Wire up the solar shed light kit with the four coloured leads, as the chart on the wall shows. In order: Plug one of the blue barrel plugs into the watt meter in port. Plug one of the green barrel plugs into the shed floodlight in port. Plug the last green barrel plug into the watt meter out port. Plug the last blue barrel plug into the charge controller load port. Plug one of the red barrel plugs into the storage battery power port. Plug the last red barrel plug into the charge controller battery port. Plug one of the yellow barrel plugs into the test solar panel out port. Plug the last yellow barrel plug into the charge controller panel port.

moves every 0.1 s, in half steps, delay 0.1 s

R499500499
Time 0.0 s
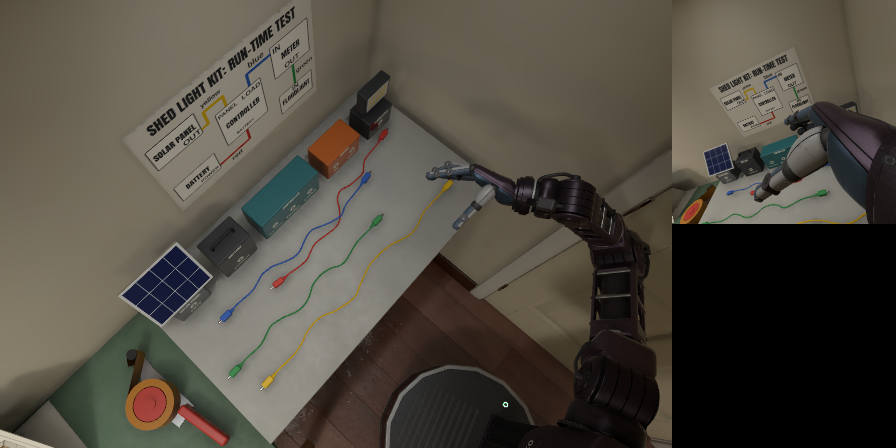C570 R546686324415539466460492591080t513490603i518589604m503590605r489590602l476588586e639721308

hold
Ri501500500r500491501l500498501
Rm501500500r500464495l502480506
Ri502500500m502500500r502447472l505455497
Rr502458456l506449473
Rr502482464l503470461
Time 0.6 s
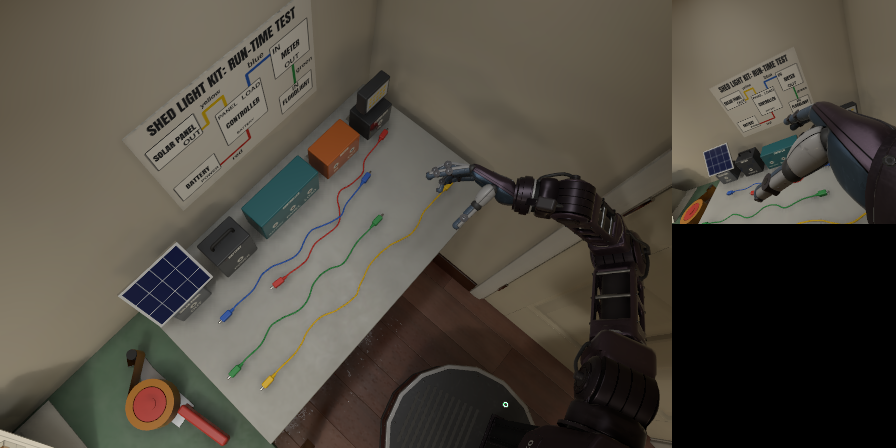C570 R546686324415539466460492591080t513490603i519589604m504590605r490551594l479563591e639721308

Rl501491470
Rl500500489
Rr500501496l501500496
R498496496
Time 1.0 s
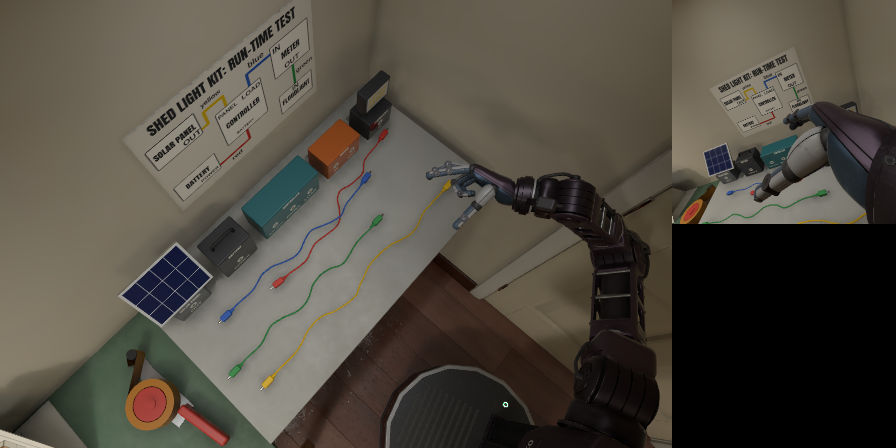C570 R546686324415539466460492591080t513489603i520589604m505590605r492533559l482532553e639721308

R498488496r500500498e500490500
R499478499e500480500
R499468499e500470497
R499460499e500462497
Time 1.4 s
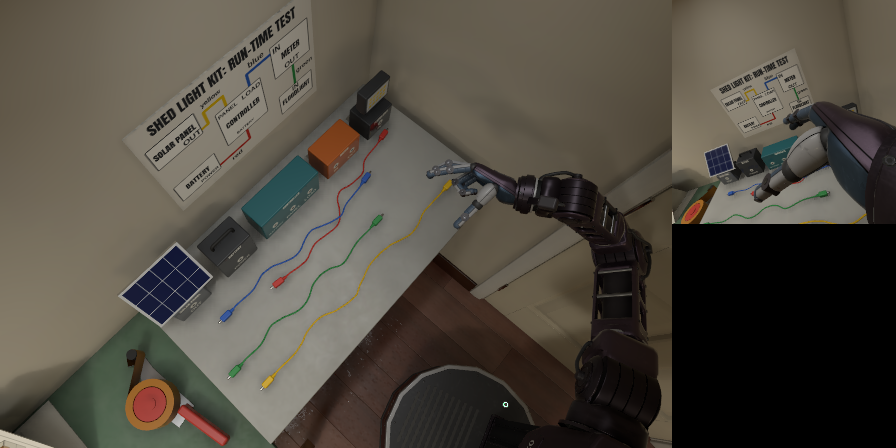C570 R546684324415539466460492591080t513489603i520589604m505590605r492533556l482532551e639719308

R498450496e500452500
R498442496e499446504
R499442499e499446504
R499450499e500452500
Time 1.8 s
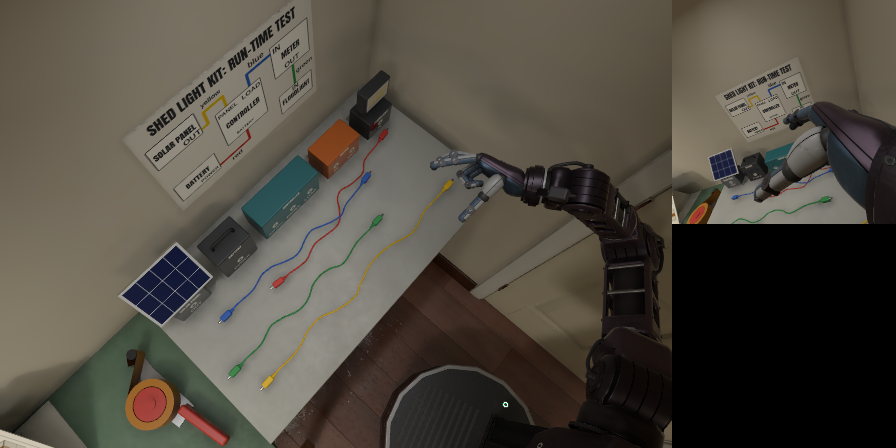C570 R546674324415539466460492591080t513489603i520589604m505590605r492533556l482532551e639709309

R499452499e501454499
R500452497e500454500
R500454497e500458500
R499458499e499462499
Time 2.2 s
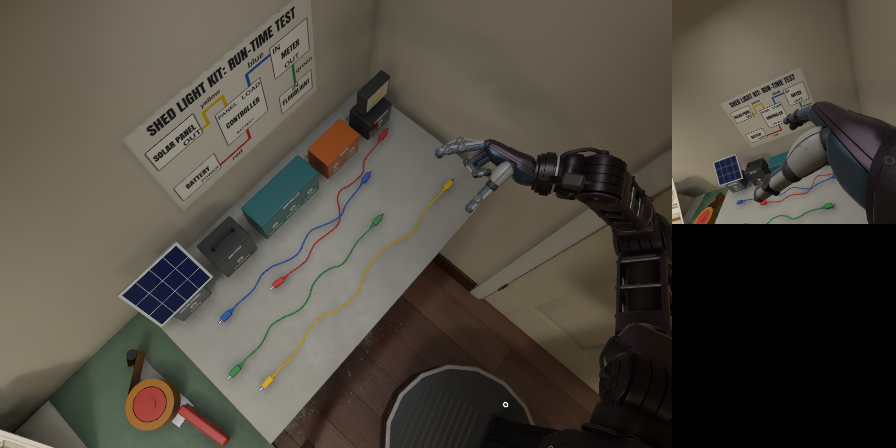C570 R546664324415539466460492591080t513489603i520589604m505590605r492533556l482532551e639699309

R497456497e499458499
R497456497e500458497
R498452496e501454499
R499454499e501456499
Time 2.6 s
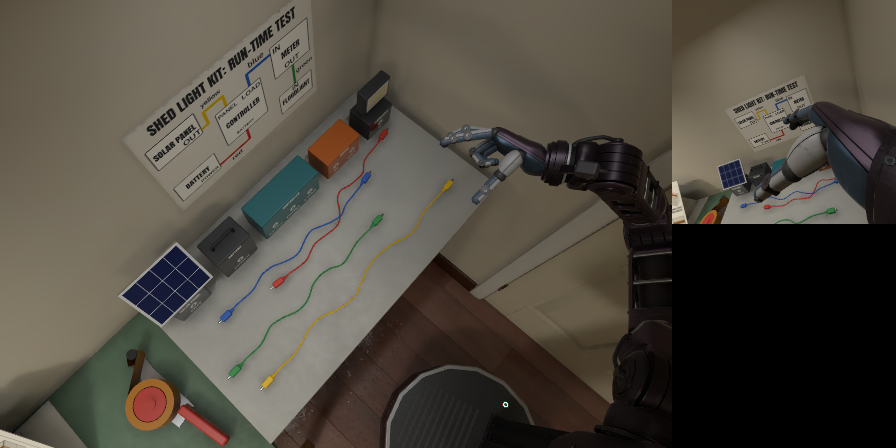C570 R546655324414539466460492591080t513489603i520589604m505590605r492533556l482532551e639690309

R499454499e500456500
R499458499e501460499
R498458496e501460499
R498456496e501460499
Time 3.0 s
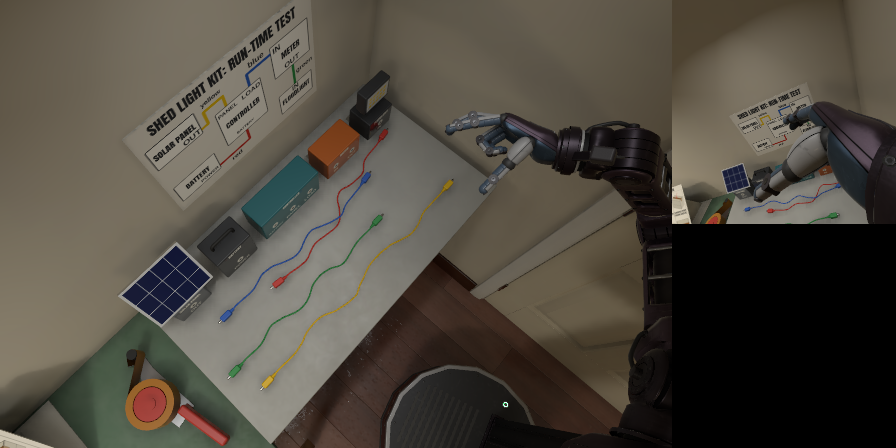C570 R546646324415539466460492591080t513489603i520589604m505590605r492533556l482532551e639681309

R499454499e500458500
R499456499e500458500
R499458499e500460500
R498462496e500464497
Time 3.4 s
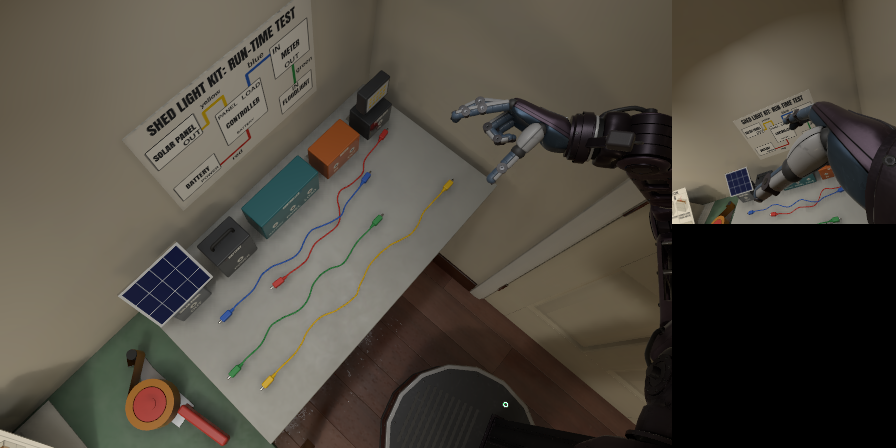C570 R546638324415539466460492591080t513489603i520589604m505590605r492533556l482532551e639673309

R498460496e500462497
R497462497e501464496
R499470499e500470494
R499482499e501482496
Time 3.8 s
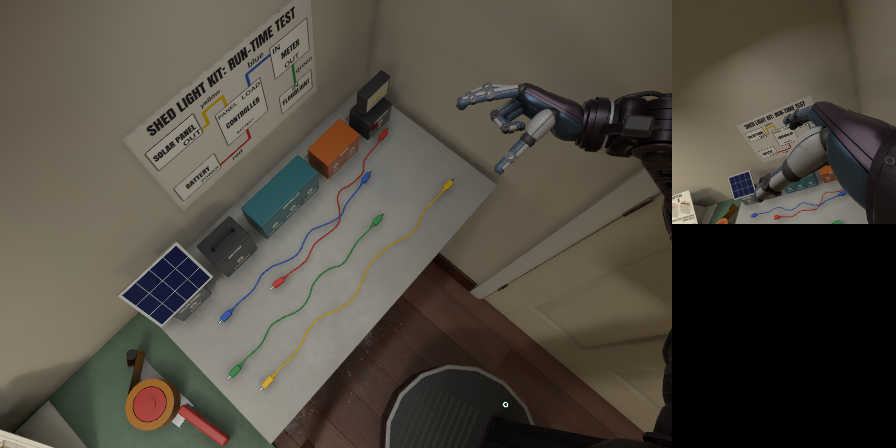C570 R546630324414539466460492591080t513489603i520589604m505590605r492533556l482532551e639665309

hold
hold
hold
hold
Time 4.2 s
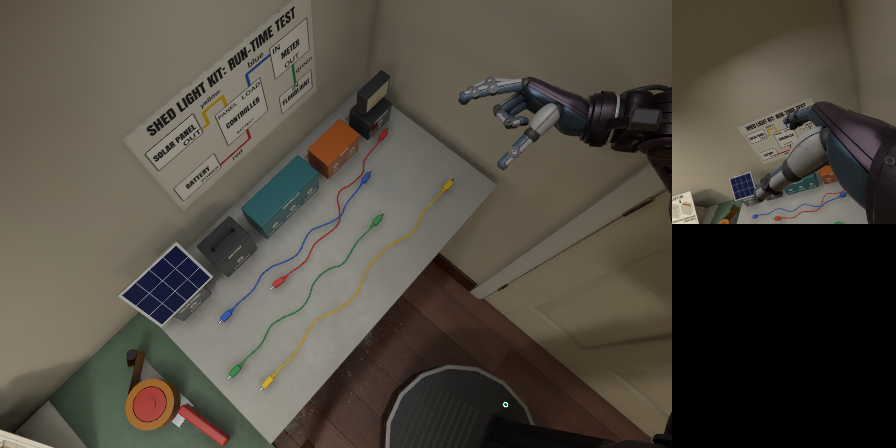C570 R546628324414539466460492591080t513489603i520589604m505590605r492533556l482532551e639662308

R498496496 B501500500
B508499501
R497498497 B519497503
B533495505
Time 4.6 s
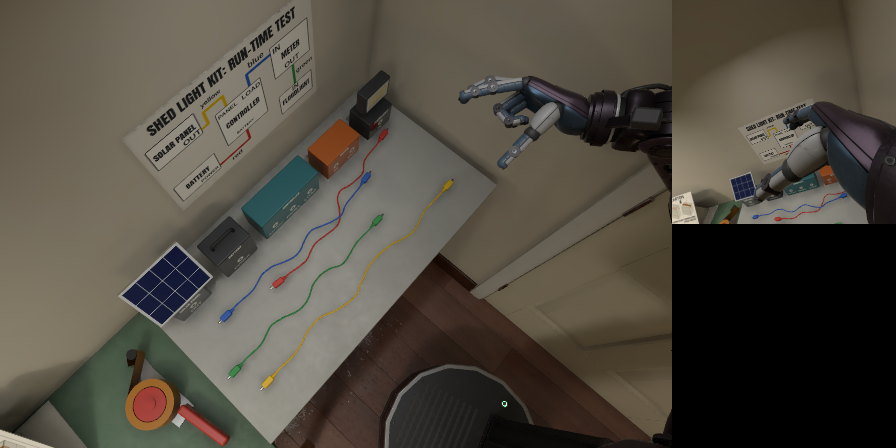C570 R546627324414539466460492591080t513489603i520589604m505590605r492533556l482532551e638662309

B545493507
B555492508
B560491509
B564491509
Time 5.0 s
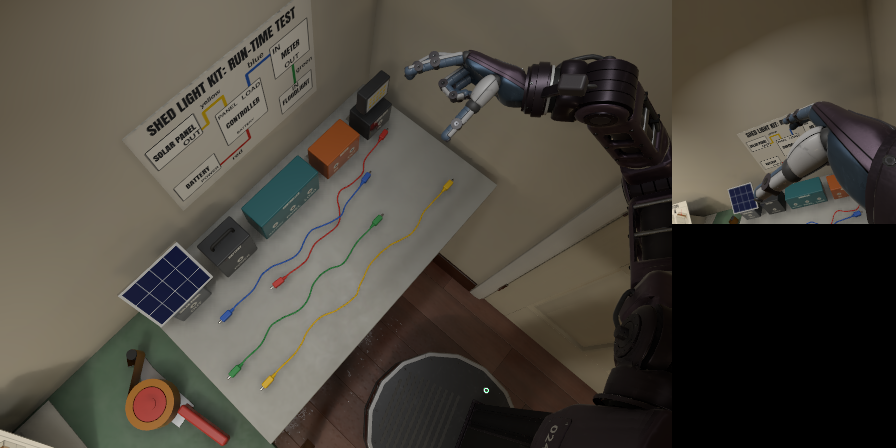C570 R526628335415539464458492590080t513489603i520589604m505590605r492533556l482532551e622662320

B563491509
B561491509
B553492508
B544494506
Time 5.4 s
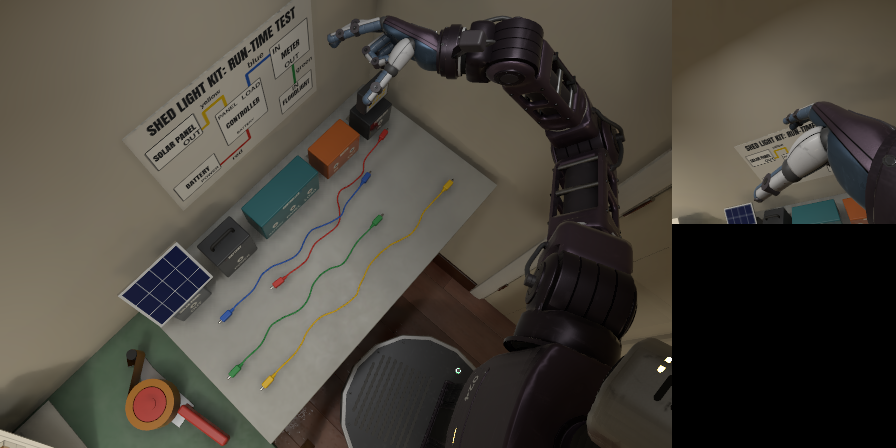C570 R501628348416539462455492589080t513489603i520589604m505590605r492533556l482532551e598662335

B533495505
B519497503
hold
hold
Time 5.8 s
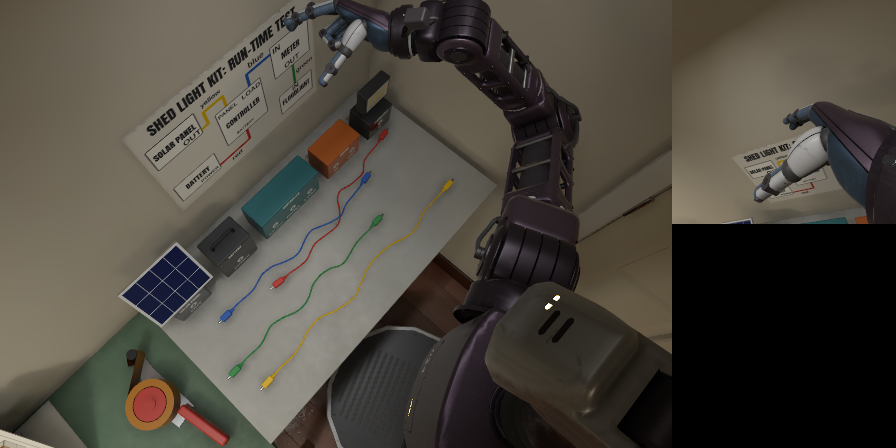C570 R489628354417539460454492589080t513489603i520589604m505590605r492533556l482532551e584662344

hold
hold
hold
E500501
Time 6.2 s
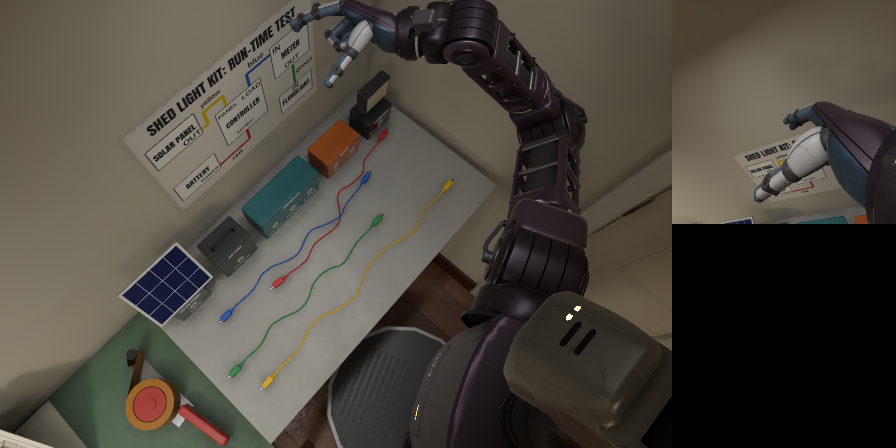C570 R491627353417539461454492589080t513489603i520589604m505590605r492533556l482532551e584662344

E493514
E479540
E465568
E457582
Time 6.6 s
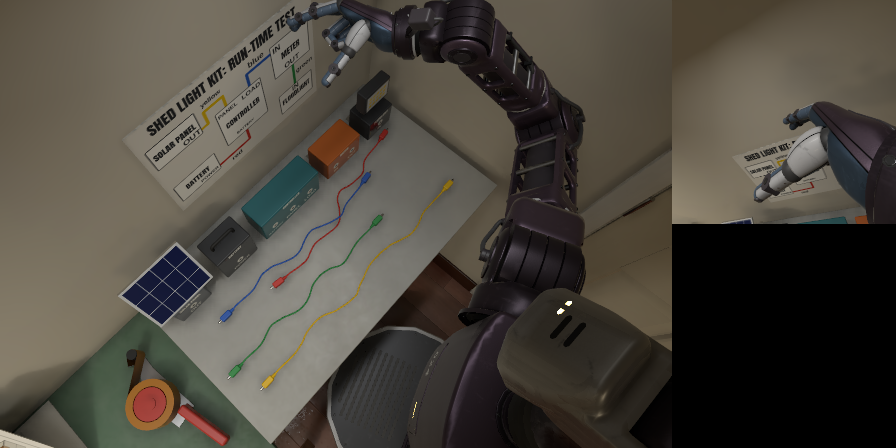C570 R490627354417539461454492589080t513489603i520589604m505590605r492533556l482532551e584662344

E462573
hold
hold
hold
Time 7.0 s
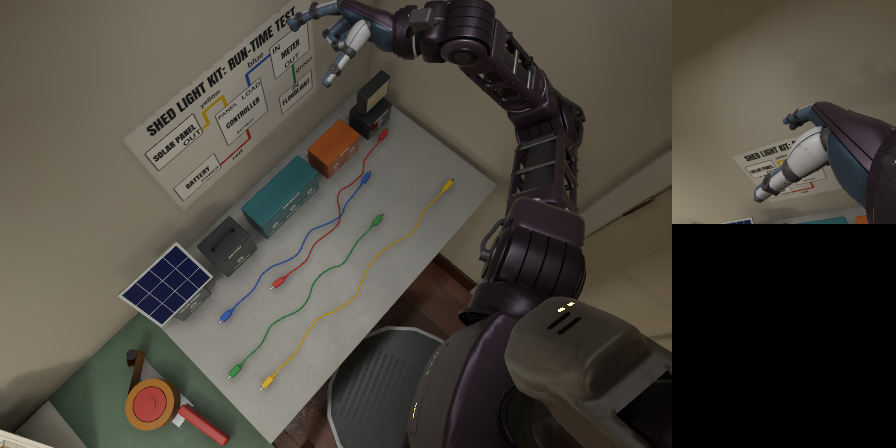C570 R490627354417539461454492589080t513489603i520589604m505590605r492533556l482532551e584662344

hold
hold
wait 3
R499504504506502502500
R503512517514506504500
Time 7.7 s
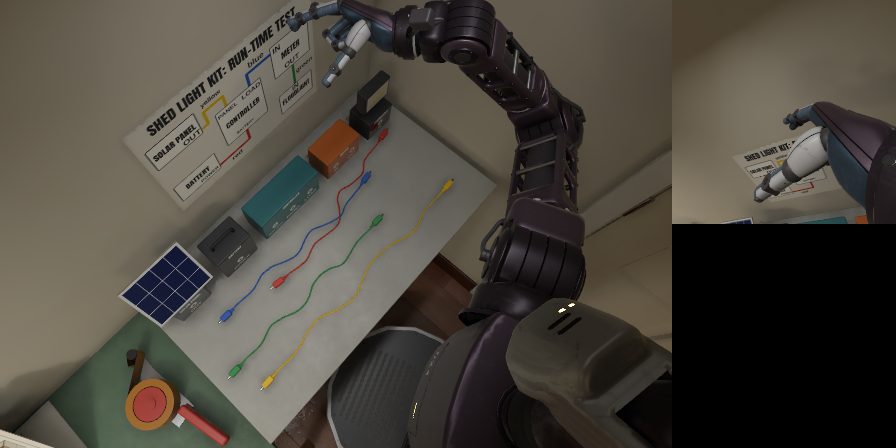C570 R490627354417539461454492589080t513489603i520589604m505590605r492533556l482532551e584662344

R511524531526514508500
R519538544541522508500
R533550555553530504500
R549562564563538499500
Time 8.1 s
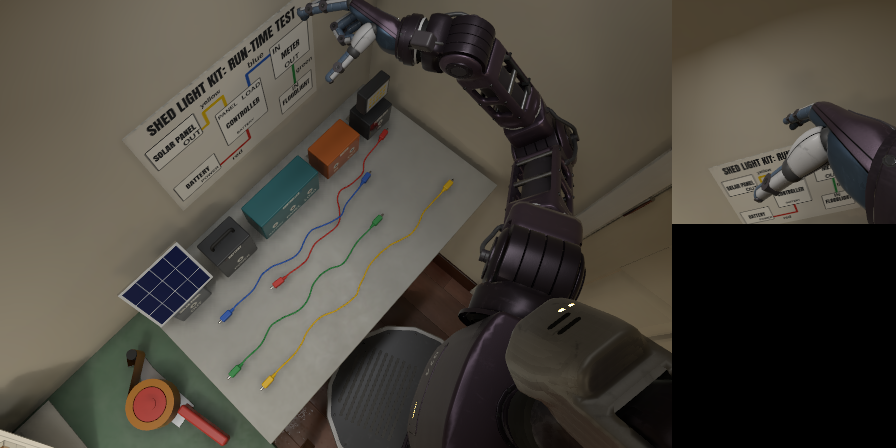C570 R493633362411541479465471589080t513489603i520589604m505590605r492533556l482532551e585670339

R569572565572546490500
R592580561580556477500
R613584551584562460500
R608624536571560437500e529566370
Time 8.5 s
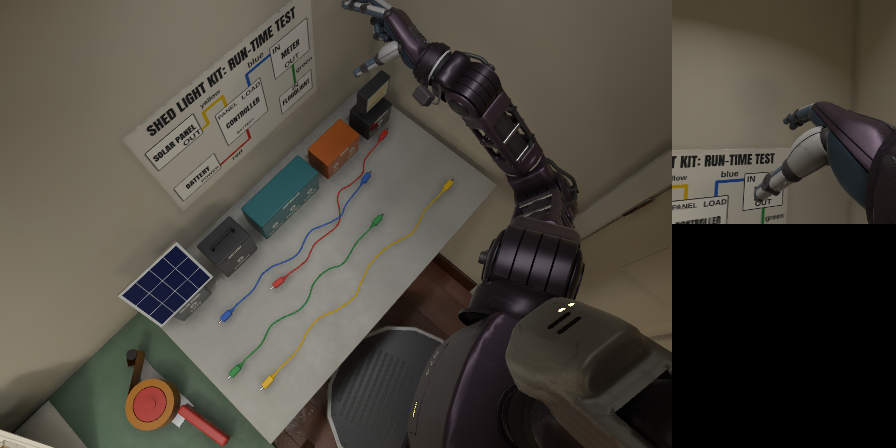C570 R509648377418548531487431572080t513489603i520589604m505590605r492533556l482532551e590686323

R574710511541546410500e512560366
R534778474512530392500e495554367
R511782433497512390500e487540376
R507746403494498397500e486526387
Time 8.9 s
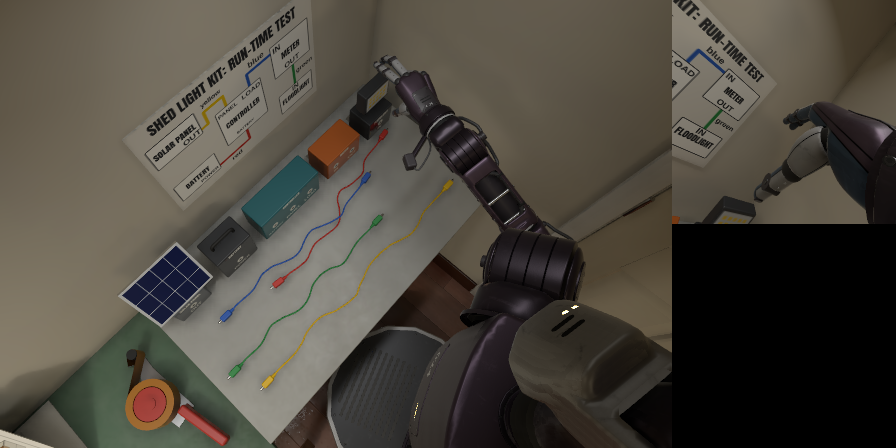C570 R524691378469571563459430559080t513489603i520589604m505590605r492533556l482532551e593698296

R506692393493488413500e488514406
R503642401493486431500e489506426
R499592422496486452500e491502448
R495552453497490472500
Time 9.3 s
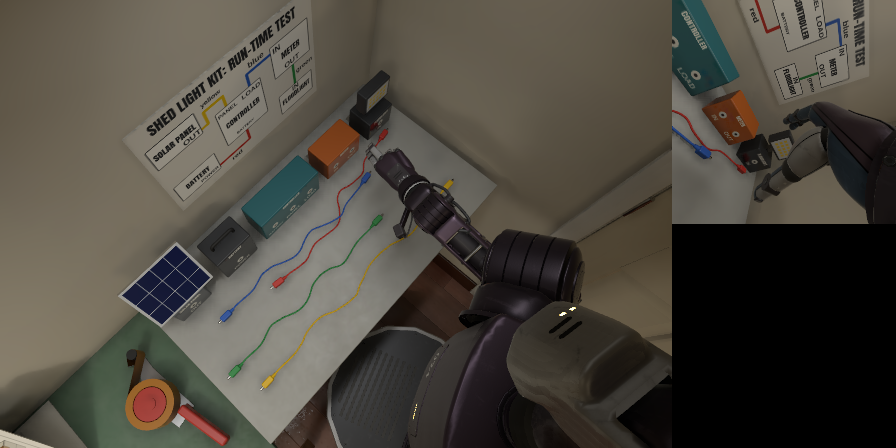C570 R526728358508580560425466557080t513489603i520589604m505590605r492533556l482532551e590702275

R497522479
hold
hold
R497498501500500500500
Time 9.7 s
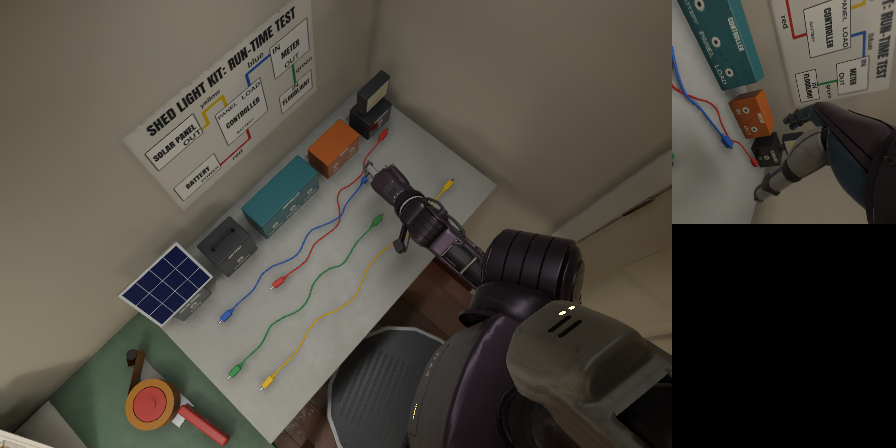C570 R526732354513580559421472554080t513489603i520589604m505590605r492533556l482532551e589702271

hold
R495504504499500497500t500511501i500486501m500488500
R491516511498500496500t500512501i500485501e503500531
R483530522494500494500t500513501i500488500m500488500e503500557
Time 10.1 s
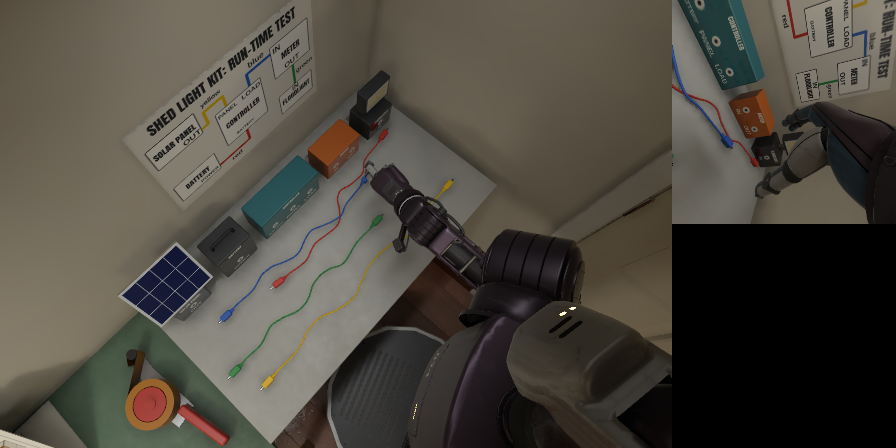C570 R526733354514580559420473554073t513496605i520580606m505583605r492533556l482532551e589702272

R473542533493500493500t500512500i500489500m500488500e495502573
R469552539491500489500t500512500i500488500m500488500
R466556540491498489500t500511500i500489500m500488500
R468552537491498489500t500511500i500495500m500490500
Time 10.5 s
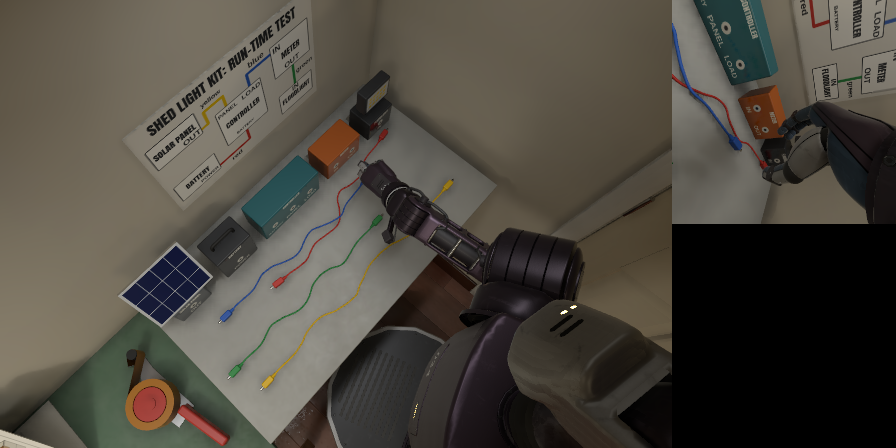C570 R522742361518582555419481556042t513511605i520565606m505568605r492533556l482532551e587703284

R472544532491498492500t500503500i500496500m500495500
R479536524493500493500t500503500m500496500
R483528518496500495500t500503499i500497499m500498499
R489518509498500496500t501514497i499493499m500493498r500501498l500500498
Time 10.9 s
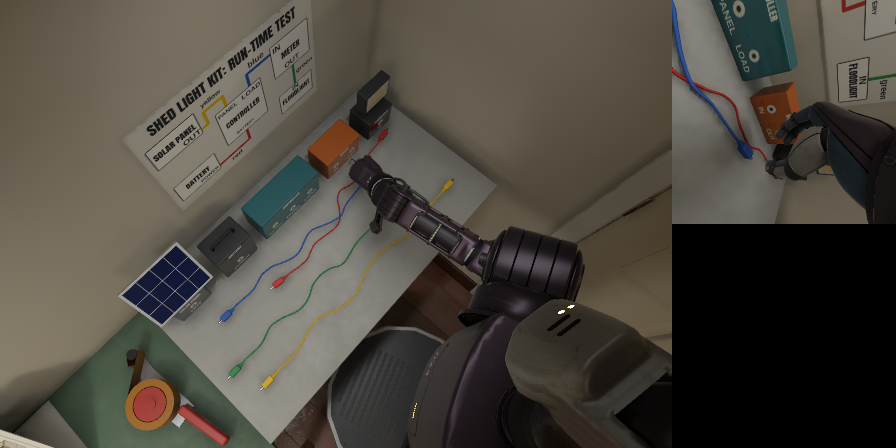C570 R517751367523583550418489556029t513517605i520559605m505560605r492533556l482532551e580705293

Rt500504499i500497499m500498499r500501500l500500499
Rt501510498i500495499m500495499r500501498l500501498
R498498499t499494501i501504500m500503501r500500501l500500501
Ri500504501l500500501
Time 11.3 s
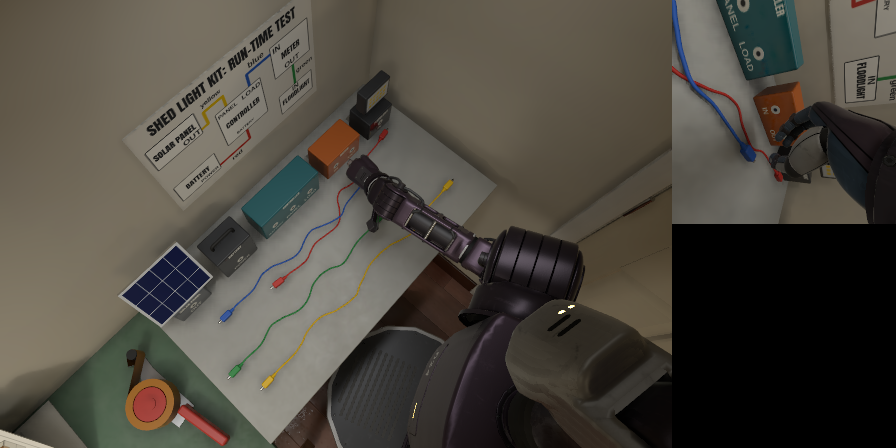C570 R516752368524583550418490556014t513527603i520554604m505555604r492534554l482533549e577705294

R498502499497500501500m500504501
R494512494492498504500t500497501i500502501
R492522487486498507500
R491530484483498508500
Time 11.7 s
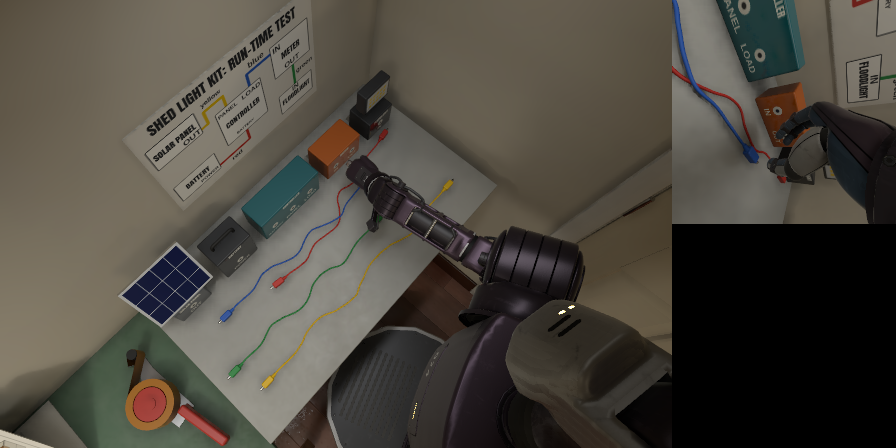C570 R515754368522585547417491556026t512520604i520559605m505559605r492534556l482533550e578705295

R490532486481498507500
R492534490487498506500
R494532494492500504500
R499528494496500502500
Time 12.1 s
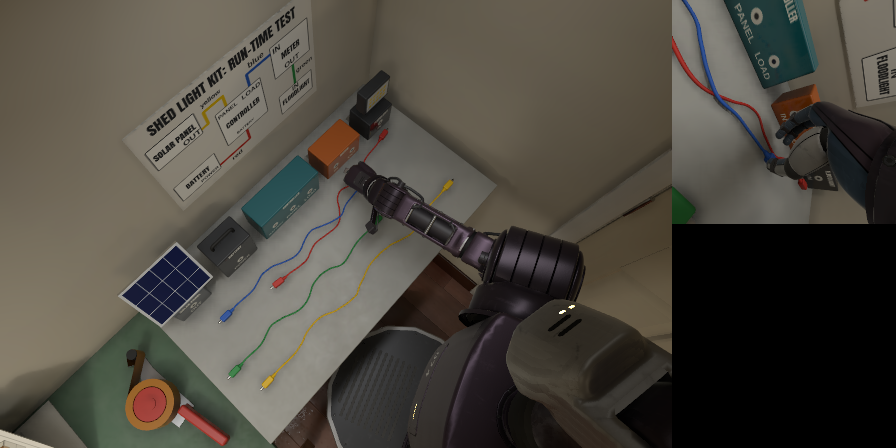C570 R514761365518591538417493555027t513520605i520559606m505559605r492534556l482533550e577705297

R499520497
R501516498
R501514503
R506510509
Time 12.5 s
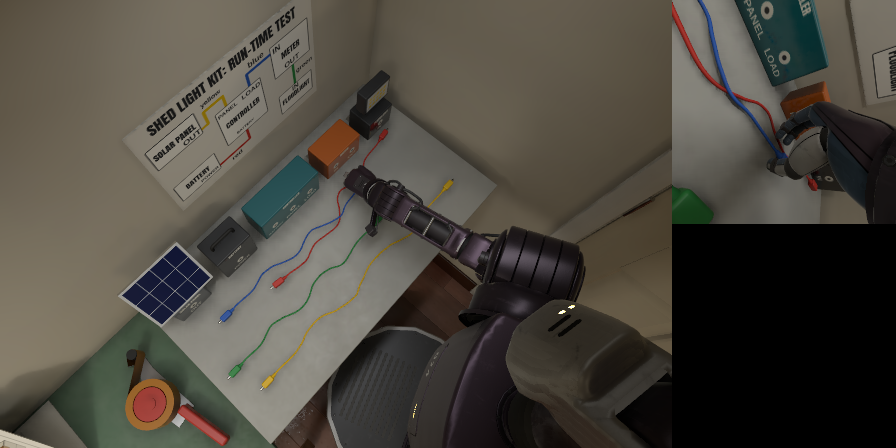C570 R514765365517591537417493556027t513520605i520559606m505559605r492534556l482533550e576705297

R511504517
R514502522
R516500523
R512500518
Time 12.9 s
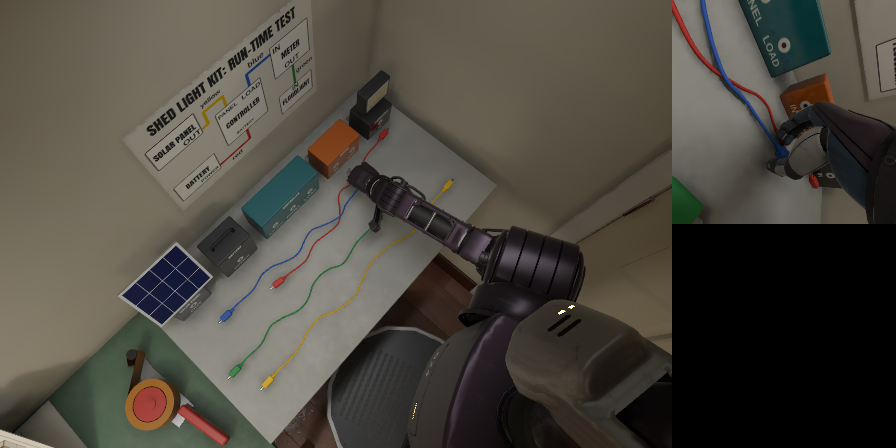C570 R516766369517591537417493556027t513520605i520559606m505559605r492534556l482533550e576704299

R510500514
R503500507
hold
hold
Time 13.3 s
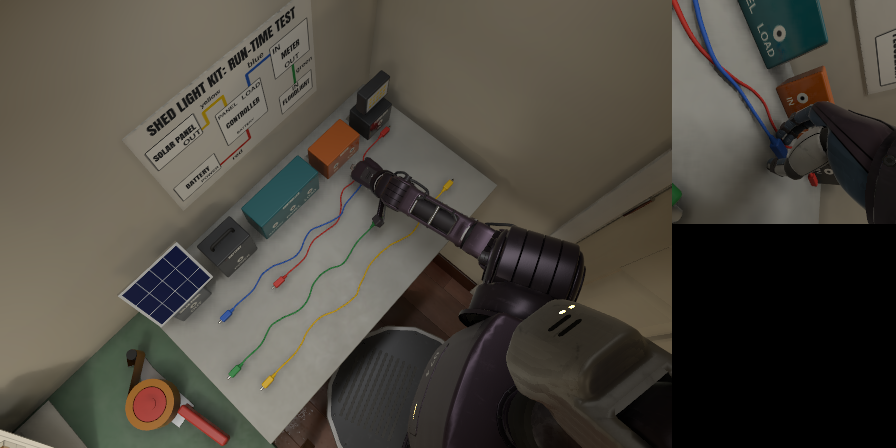C570 R518766371517591537417493556026t513520605i520559606m505559605r492534556l482533550e577703302

Rt500506500i500494500m500495500
hold
Rt500506500i500493500m500495500
Rt500505500i500493500m500495500
Rt500505500i500493499m500495500
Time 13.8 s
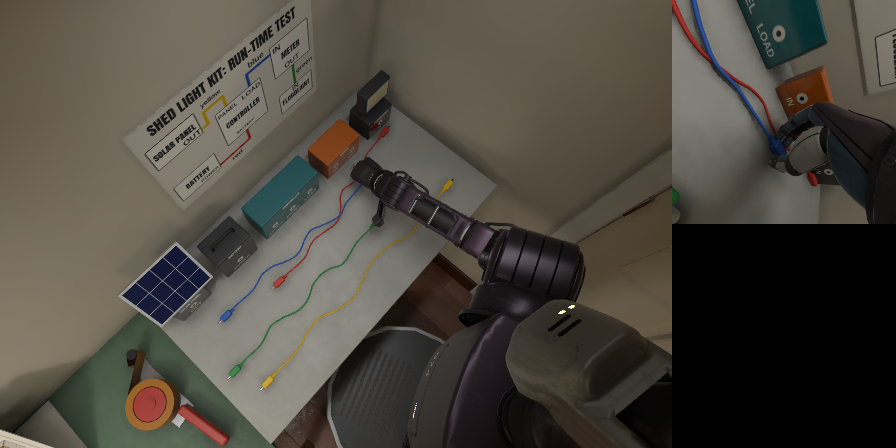C570 R518766371517591537417493556016t513525605i520554606m505554605r492534556l482533550e577703302

Rt500505500i500492499m500495500
Rt500505498i499496498m500499499
Rt501513495i499493497m500496497r500500498l500500499
Rt503521492i498490496m499492496l501500498
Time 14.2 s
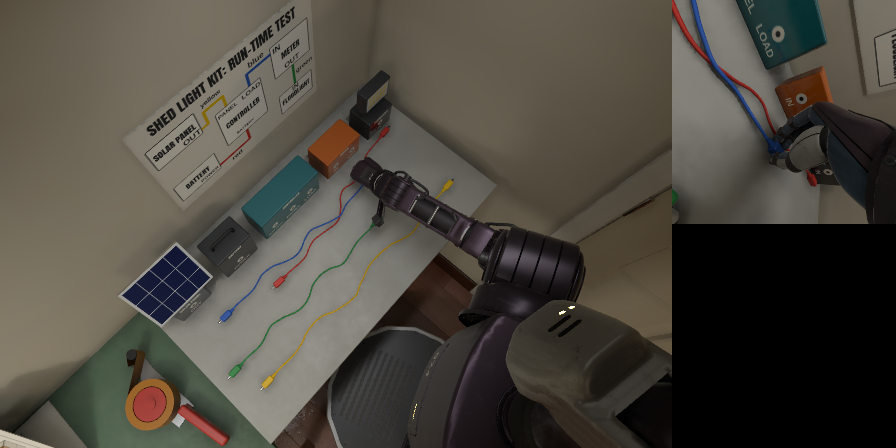C570 R518766371517591537417493556011t512527605i520550606m505551606r492534556l482533550e577703302

Rt503518493r500500497
Rt503519492i498489496m499491496l501500498
Rt503520492m500491496r500500498l501500498
Rr500500498
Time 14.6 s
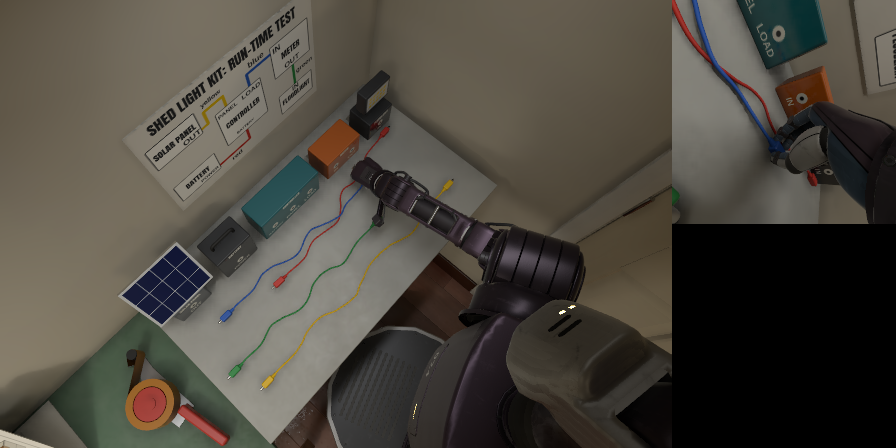C570 R518766371517591537417493556009t512529604i520550606m504551605r492534553l483533548e577703302

Rr500500498l500500498
hold
Rr500500498l500500498
R499498497499498497500
R501492496501496496500
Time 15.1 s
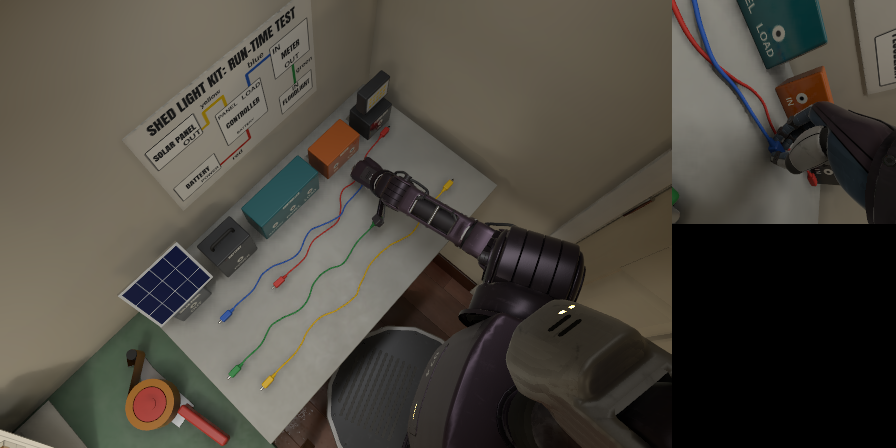C570 R518766371517591537417493556009t512529604i520550605m505551605r492534550l482533545e577703302

R503482495500492493500t503517494i498490497m500492497r500501498l500501499
R503472492498486492500t502514495i498492497m500494497
R504468491499478487500
R501466488498472484500r499501499l500501499
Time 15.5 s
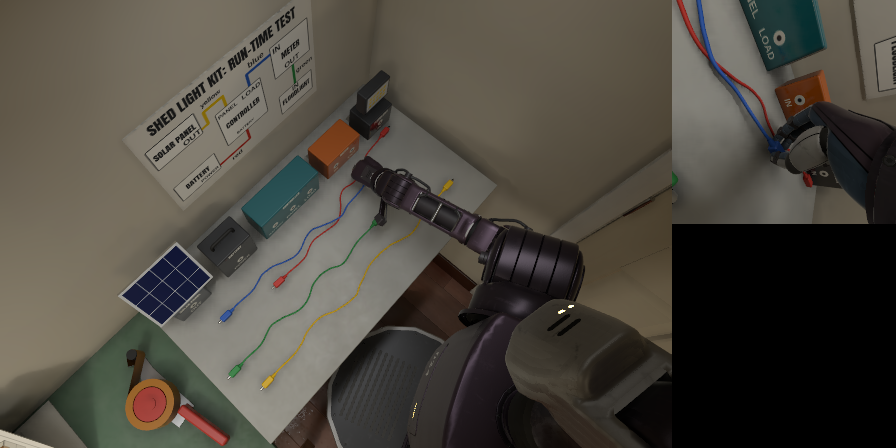C570 R518763371519591538414497551009t513529604i521550606m506551605r492534548l482534544e580701304

R500470486499468483500t502516494i498491497m499493497
R498474484498466484500r500501499
R497482483500466486500t503517494i498490497m499492497l500501500
R494488484500464486500t502515495i498491497m500493497
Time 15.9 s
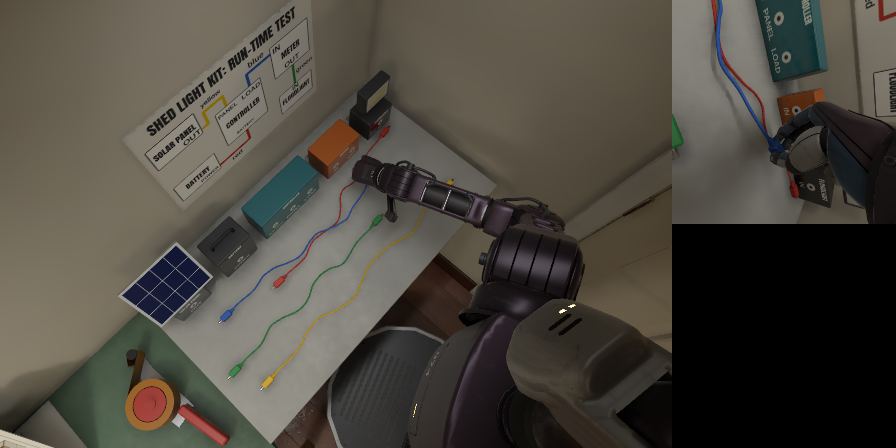C570 R519757368520589542406507532009t513529604i520550606m505551605r491535547l482535543e587694313

R494492484500464486500t502514495m500494497r500501500
R493492486501464488500t502516494i499490497m499493497
R493494486501464488500t502519493i499489496m499492497
R492496487501464488500t502515495i499492497m500494498
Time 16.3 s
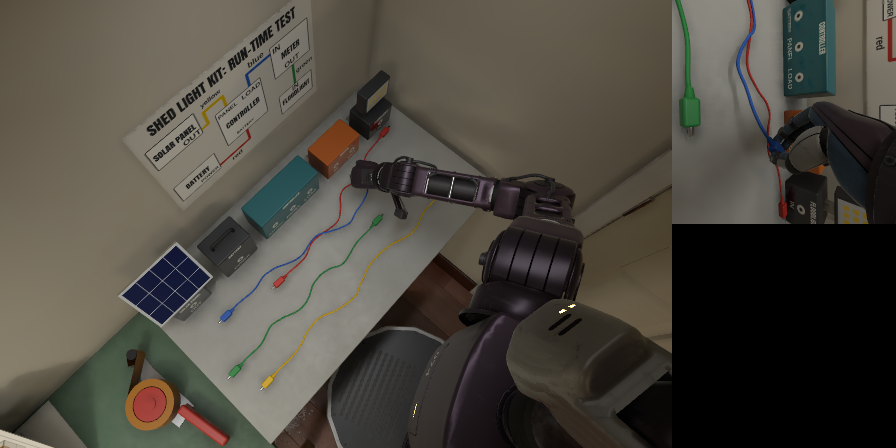C570 R518755365518587547402516508009t513528604i520550606m505550605r492536547l482535543e590687321

R491496489501464488500i498492497
R491498489501464488500
R489500491501464488500t502517494i498491497m499493497
R487500491501464491500t502516495
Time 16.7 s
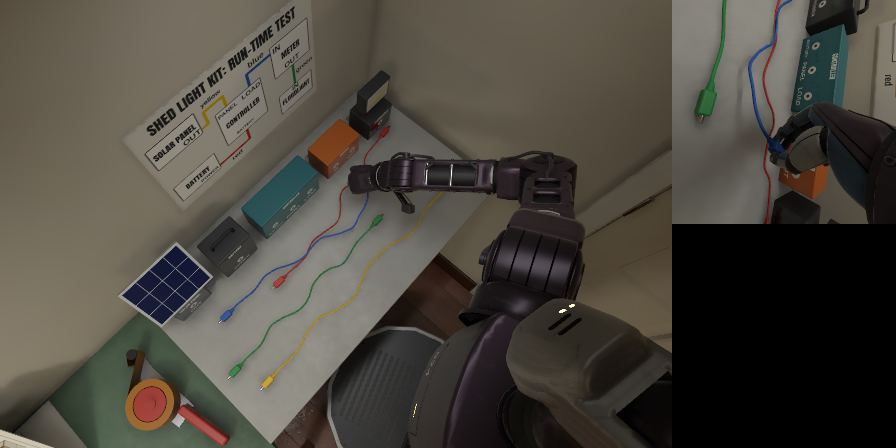C570 R516754363512585552404524484009t513528604i520550606m506550605r492536547l482535543e589680330

R484500494501464491500t502518493i498490496m499492496
R483500496501464491500t502515495i498491497m500493497
R481502499499462490500t502517493i498490496m500492496
R480502501499462490500t503520492i498489496
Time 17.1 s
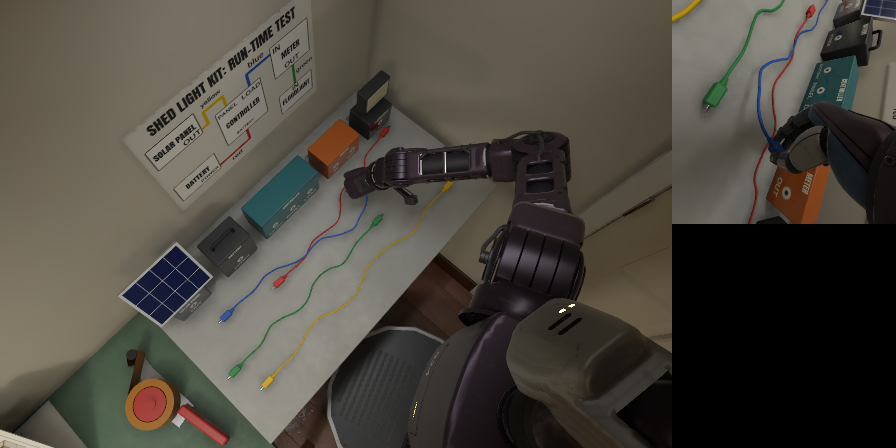C570 R513755363505584555413530461009t513528604i520550606m505550605r492536547l482535543e584674337

R478502504498464492500t502518493i498490496
R477504506498470492500t502515494i498491497m499494497
R477504509500474493500t502514495i498492497
R477502509500478493500
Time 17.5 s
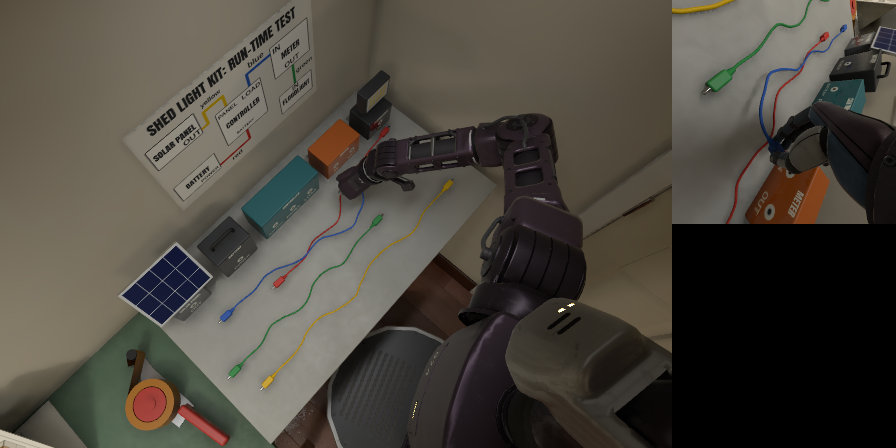C570 R509756364497584554427535441009t513528604i520550606m506550605r492536547l482535543e577671342

R480500508497482493500
R482500505498488496500
R488500504498492499500
hold
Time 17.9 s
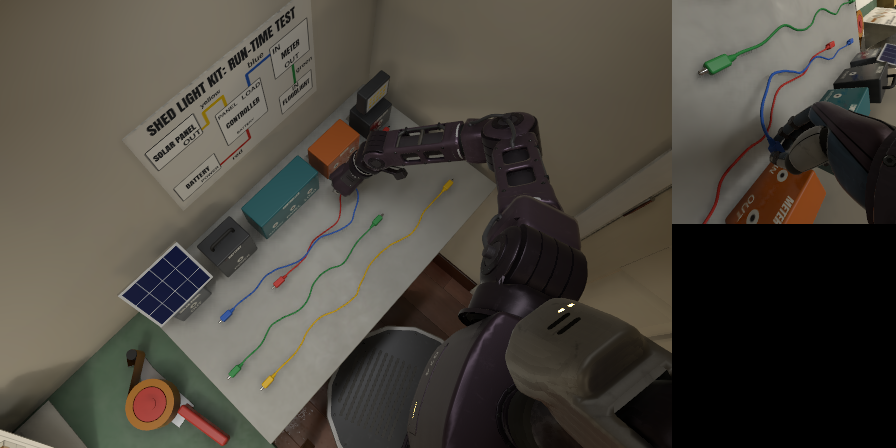C570 R505756366493585553437537432009t513528604i520550606m505550605r492536547l482535543e572672343

hold
hold
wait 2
R501500496501500498500
hold
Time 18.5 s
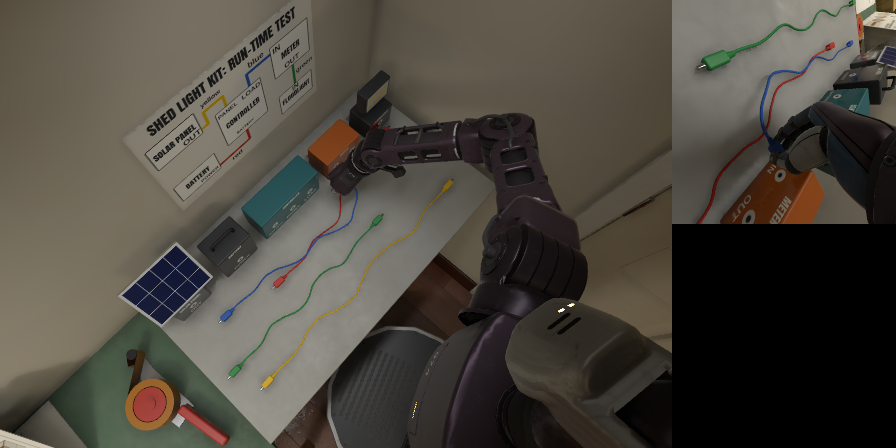C570 R504756366492585553438537431009t513528604i520550606m505550605r492536547l482535543e571672343

hold
hold
R502502508498498499500
R502506518498496496500
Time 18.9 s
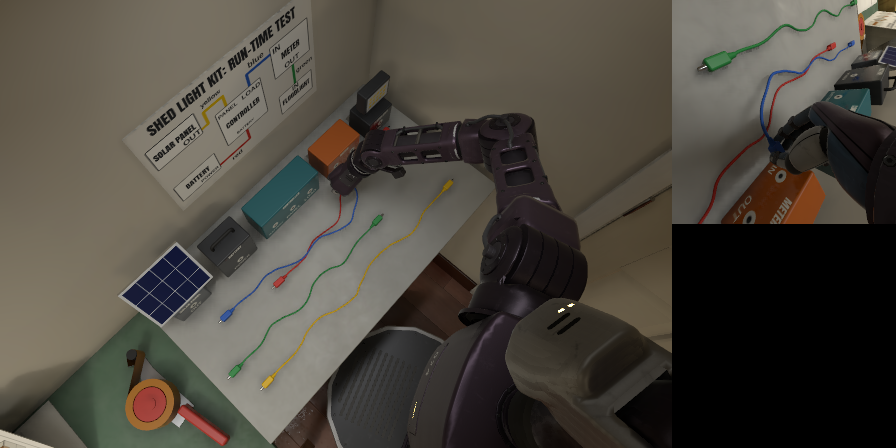C570 R504756366493585553438538431009t513528604i520550606m505550605r492536547l482535543e571672343

R500508522498496496500
R498508518498496496500
R496504514
R494502508498498499500
